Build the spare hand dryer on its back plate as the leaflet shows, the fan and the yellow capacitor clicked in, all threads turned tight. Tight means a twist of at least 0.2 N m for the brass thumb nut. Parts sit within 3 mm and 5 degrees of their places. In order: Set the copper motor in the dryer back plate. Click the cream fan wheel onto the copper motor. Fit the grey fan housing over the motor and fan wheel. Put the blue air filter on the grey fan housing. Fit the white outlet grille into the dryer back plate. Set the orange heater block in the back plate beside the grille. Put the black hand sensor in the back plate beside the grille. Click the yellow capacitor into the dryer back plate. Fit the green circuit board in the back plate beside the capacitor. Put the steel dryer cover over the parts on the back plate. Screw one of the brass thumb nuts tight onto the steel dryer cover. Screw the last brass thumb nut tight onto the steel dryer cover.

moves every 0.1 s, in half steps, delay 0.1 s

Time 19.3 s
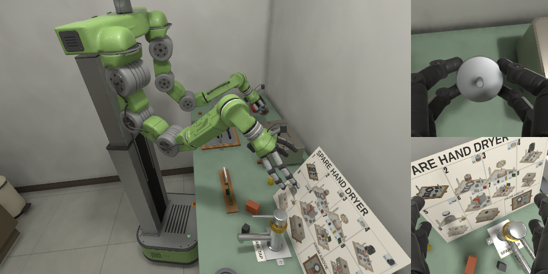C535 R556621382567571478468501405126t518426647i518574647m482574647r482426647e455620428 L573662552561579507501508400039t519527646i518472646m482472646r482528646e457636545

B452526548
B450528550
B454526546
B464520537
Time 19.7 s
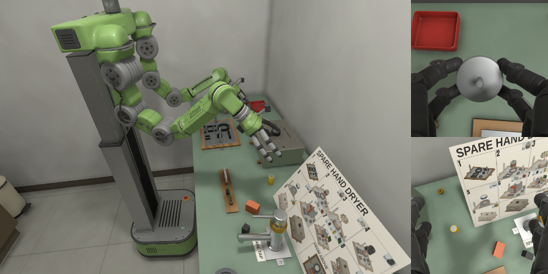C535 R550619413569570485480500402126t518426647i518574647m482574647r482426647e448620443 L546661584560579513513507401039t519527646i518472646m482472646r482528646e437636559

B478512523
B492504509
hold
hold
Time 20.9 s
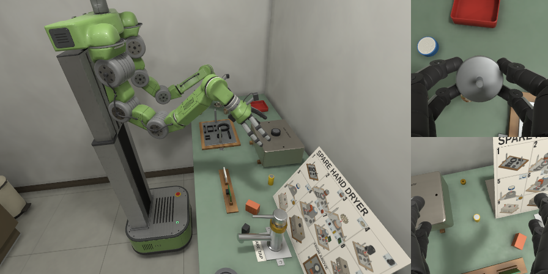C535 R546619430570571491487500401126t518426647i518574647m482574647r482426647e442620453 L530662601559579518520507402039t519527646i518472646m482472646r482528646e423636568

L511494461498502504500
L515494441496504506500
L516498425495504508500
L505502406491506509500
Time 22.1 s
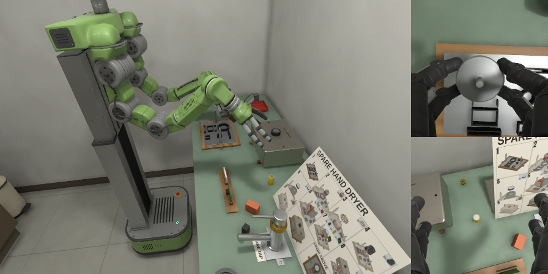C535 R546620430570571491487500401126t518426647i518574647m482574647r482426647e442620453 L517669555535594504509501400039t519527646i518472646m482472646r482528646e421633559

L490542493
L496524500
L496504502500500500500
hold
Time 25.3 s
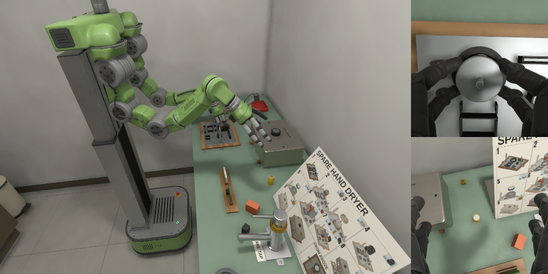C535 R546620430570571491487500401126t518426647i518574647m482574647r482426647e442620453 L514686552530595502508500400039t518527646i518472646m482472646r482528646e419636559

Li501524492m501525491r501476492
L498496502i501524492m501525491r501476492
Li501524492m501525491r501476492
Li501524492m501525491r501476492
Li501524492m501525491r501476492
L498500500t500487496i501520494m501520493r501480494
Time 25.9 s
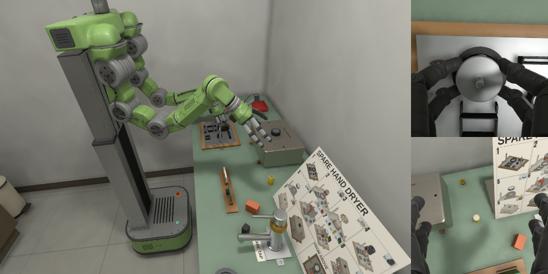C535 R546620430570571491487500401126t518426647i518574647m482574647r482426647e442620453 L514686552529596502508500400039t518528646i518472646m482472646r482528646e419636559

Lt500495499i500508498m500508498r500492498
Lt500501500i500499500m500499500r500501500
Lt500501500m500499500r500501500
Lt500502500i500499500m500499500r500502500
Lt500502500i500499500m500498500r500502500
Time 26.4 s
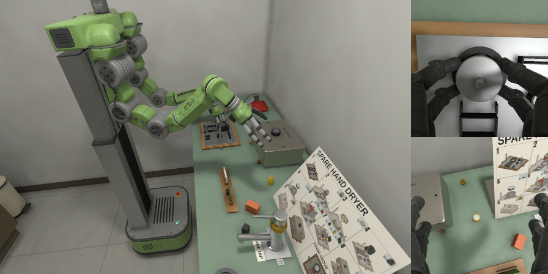C535 R546620430570571491487500401126t518426647i518574647m482574647r482426647e442620453 L514686552530596502508500400044t519529646i518470646m482470646r482530646e419636559

Lt500505500i500495500m500495500r500505500
Lt500509500i500490500m500490500r500510500
Lm500489500r500511500
Li500495500m500493500
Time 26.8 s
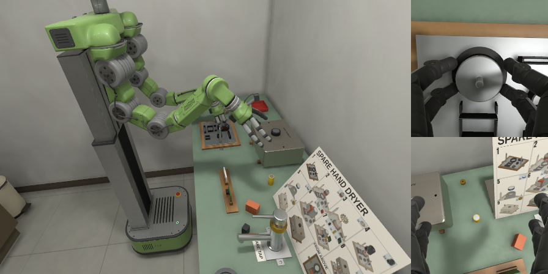C535 R546620430570571491487500401126t518426647i518574647m482574647r482426647e442620453 L514686552529596502508500400058t519537646i518463646m482463647r482537646e419636559

Li500499500m500499500r500501500
hold
Lm500502500r500498500
hold
L498498502
L498492502
L498484502
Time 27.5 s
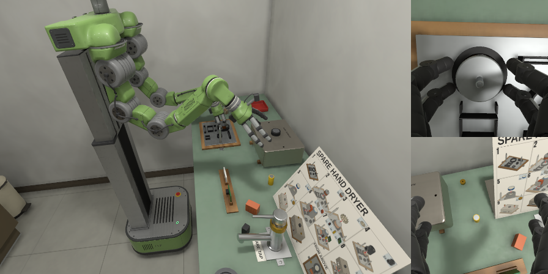C535 R546620430570571491487500401126t518426647i518574647m482574647r482426647e442620453 L514686552529596502508500400063t519539646i518461646m482461647r482540646e419636559

L498474502
L498464500
L498460500
L498464502
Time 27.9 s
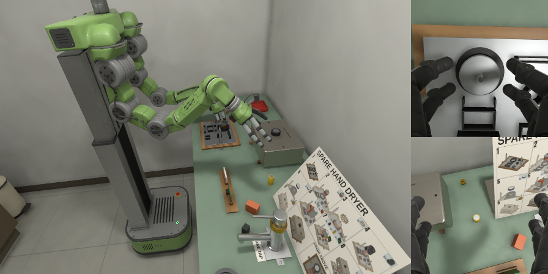C535 R546620430570571491487500401126t518426647i518574647m482574647r482426647e442620453 L514680552530595502508500400063t519539646i518461646m482461647r482540646e419635559

L498478502
L498490502
L498498500
hold
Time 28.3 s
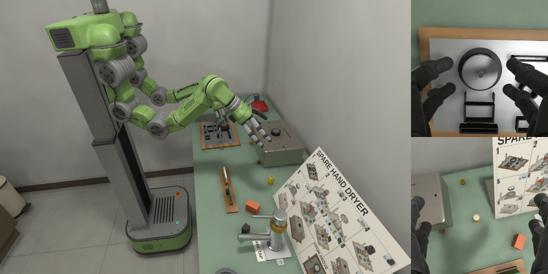C535 R546620430570571491487500401126t518426647i518574647m482574647r482426647e442620453 L514676553529596502508500400063t519539646i518461646m482461647r482540646e420634559

hold
hold
L500478506500498500500t500495500i500505500m500505500r500495500
L503460514500496500500t500489500i500511500m500511500r500489500
L511460539500492500500t500488500i500512500m500512500r500488500
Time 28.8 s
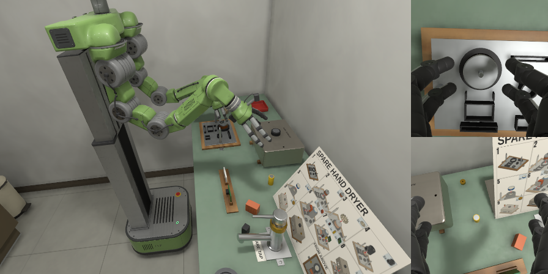C535 R546620430570571491487500401126t518426647i518574647m482574647r482426647e442620453 L514673554529596503509500400053t519534647i518465646m482465647r482535647e421633559

L519474566502488500500t500489500i500512500m500512500r500488500
L527484592500482500500t500495499i500507499m500508499r500492499
L532490609498478502500t500482494i500525491m500525491r500475491
L533490617496474502500t500499500i500501500m500502500r500498500
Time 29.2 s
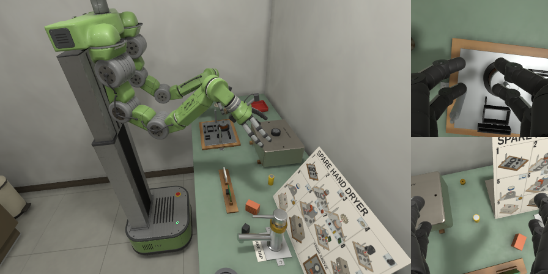C535 R546620430570571491487500401126t518426647i518574647m482574647r482426647e442620453 L519669568529596505519500402031t519524646i518477646m482477646r482523646e426631561

L533490621494470502500t500488497i500516495m500516495r500484495
L525492622494468500500t500507503i500490504m500490504r500510504
Re502498500 L515492623496466498500m500491503e537488543
L501492622502466494500
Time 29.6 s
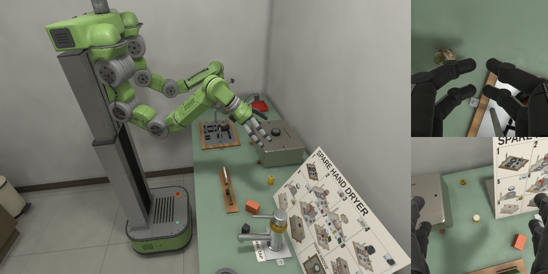C535 R546620430570571491487500401126t518426647i518574647m482574647r482426647e442620453 L525668594526596507539496408017t519518645i518485644m482485645r482515644e435626569

L491494620509466489500
L477496619519466481500
L463498616528466476500
L454500609532470472500
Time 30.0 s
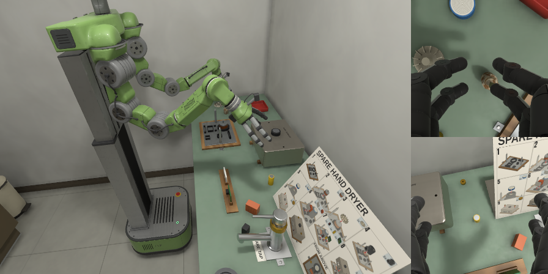C535 R546620430570571491487500401126t518426647i518574647m482574647r482426647e442620453 L523667619532592521560498420030t519523647i518477646m482478647r482523646e436627576

L452502601532476472500
L457512587528480476500
L467522568519486481500
L479534541511492489500
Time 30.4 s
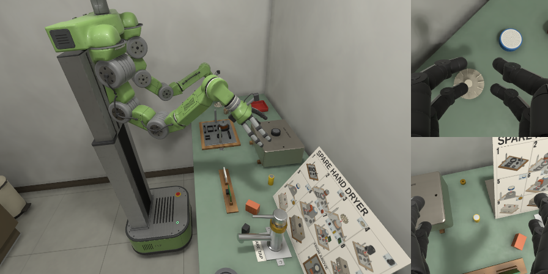C535 R546619430570571491487500401126t518426647i518574647m482574647r482426647e442620453 L514668640541580544573500431030t519523647i518477646m482478647r482523646e424633575

L491538513
L498526502
L498508498
hold
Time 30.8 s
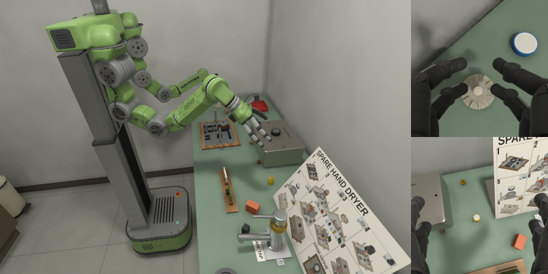C535 R546620430570571491487500401126t518426647i518574647m482574647r482426647e442620453 L513674644543577547574500433030t519523647i518477646m482478647r482523646e421636574

hold
hold
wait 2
L500498498
hold
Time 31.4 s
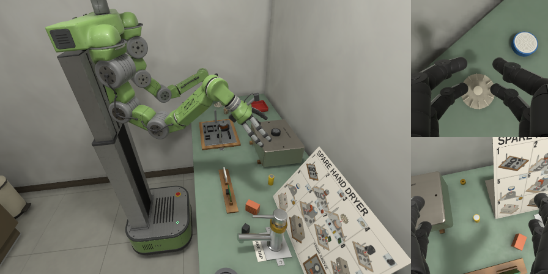C535 R546620430570571491487500401126t518426647i518574647m482574647r482426647e442620453 L513674644543577547574500433030t519523647i518477646m482478647r482523646e421636574

hold
hold
L496516500500508500500
L496536502502518500500
L494544502502522498500
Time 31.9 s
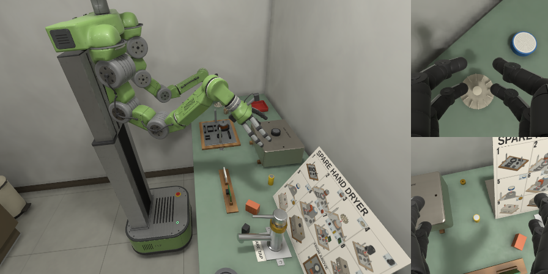C535 R546620430570571491487500401126t518426647i518574647m482574647r482426647e442620453 L513675643544577546573500431030t519523647i518477646m482478647r482523646e420636574

L496540502500520498500
L496538500500512498500
L498534502500506498500
L498530500500502500500
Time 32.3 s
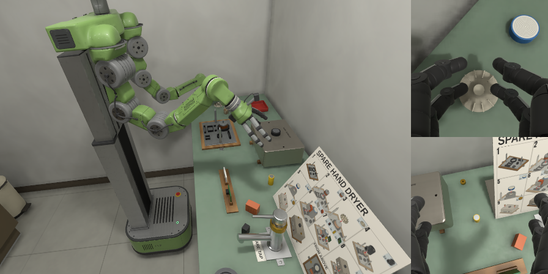C535 R546620430570571491487500401126t518426647i518574647m482574647r482426647e442620453 L513684643550576541563500422030t519523647i518477646m482478647r482523646e418638574

L498524500
L498518498
L498514498
L498506500
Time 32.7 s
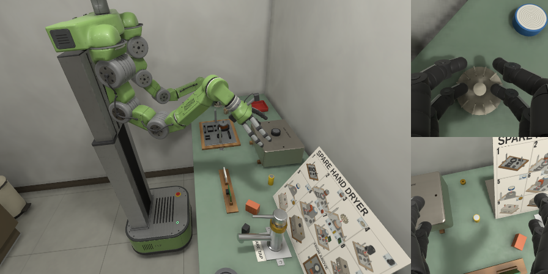C535 R546620430570571491487500401126t518426647i518574647m482574647r482426647e442620453 L513690644550577540562500422030t519523647i518477646m482478647r482523646e418638574

L498502500
hold
Lm500499500
Lm500509500r500490500
Lm500512500r500489501
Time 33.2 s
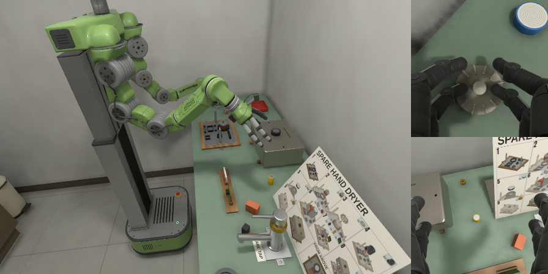C535 R546620430570571491487500401126t518426647i518574647m482574647r482426647e442620453 L513691643551576540562500422030t519523647i518477646m482477647r482523646e418638574

hold
Lr500493500
hold
Lm500505499
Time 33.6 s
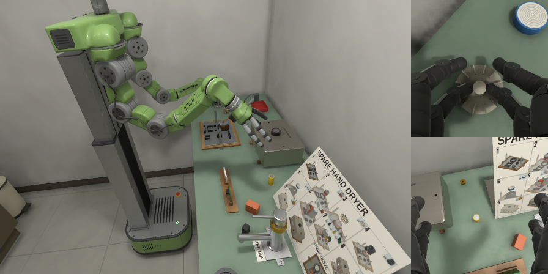C535 R546620430570571491487500401126t518426647i518574647m482574647r482426647e442620453 L513691643550576540562500422030t519523647i518477646m482485648r482515648e418638574

hold
hold
hold
hold
Lm500510497r500490496
Lm500513495r500486494
Lm500516494r500483492
Lm500518493r500482492
Lm500520491r500480491
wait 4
L498478500
L500456498
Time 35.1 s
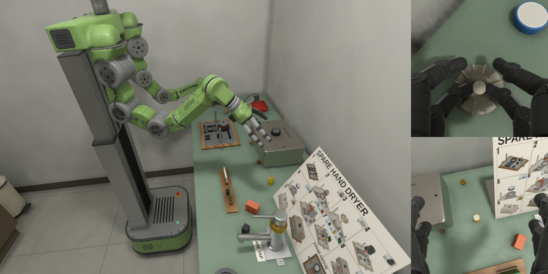C535 R546620430570571491487500401126t518426647i518574647m482574647r482426647e442620453 L513691643550577540562500422030t519523647i518477646m482486647r482514647e418638574

L505434488500502500500
L510428471498504506500
L526426446489508513500
L538432423482512523500
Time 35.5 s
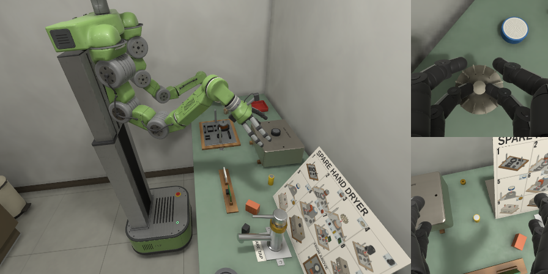C535 R546620430570571491487500401126t518426647i518574647m482574647r482426647e442620453 L514677639549578538561501421030t519523647i518477646m482486647r482514647e418637573

L545432409476516530500
Re502498500 L547432403473518534500e589452521
L542438399475520532500
L532444394480522527500
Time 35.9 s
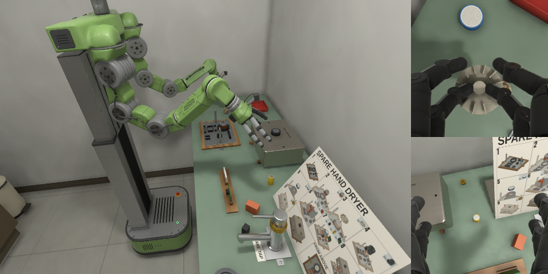C535 R546620430570571491487500401126t518426647i518574647m482574647r482426647e442620453 L523664620535592520552499414030t519523647i518477646m482486647r482514647e432629576

L519454385487522517500
L507466378493522508500
L494484375500522498500
L483494376505522488500
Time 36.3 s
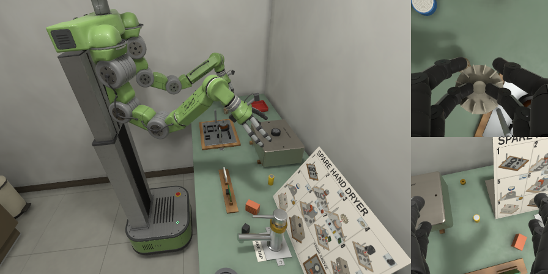C535 R546620430570571491487500401126t518426647i518574647m482574647r482426647e442620453 L527656596528596509538498407030t519523647i518477646m482486647r482514647e440622573

L471506377508520475500
L465516379511518465500
L461520385511516461500
L462520393511514461500
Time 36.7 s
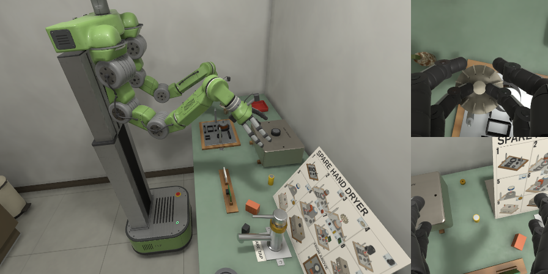C535 R546620430570571491487500401126t518426647i518574647m482574647r482426647e442620453 L522658570547588511524499403030t519523647i518477646m482486647r482514647e424630562

L470528414508512471500
L479540438503510482500
L488546467501506492500
L495544488500502496500
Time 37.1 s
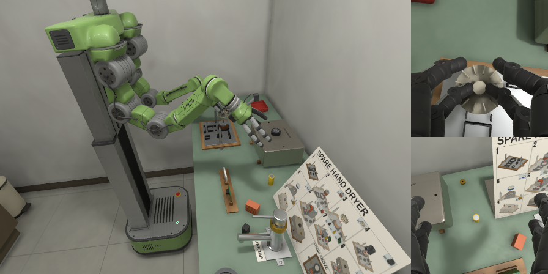C535 R546620430570571491487500401126t518426647i518574647m482574647r482426647e442620453 L517664553563577511517500401030t519523647i518477646m482486647r482514647e405636560

L498528498
hold
hold
L498498502
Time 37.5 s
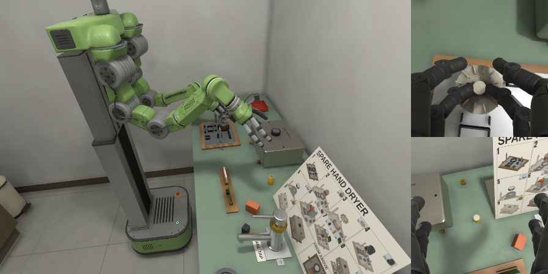C535 R546620430570571491487500401126t518426647i518574647m482574647r482426647e442620453 L517669552564576511516501401030t519523647i518477646m482486647r482514647e403638561

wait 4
L498498502
hold
hold
hold
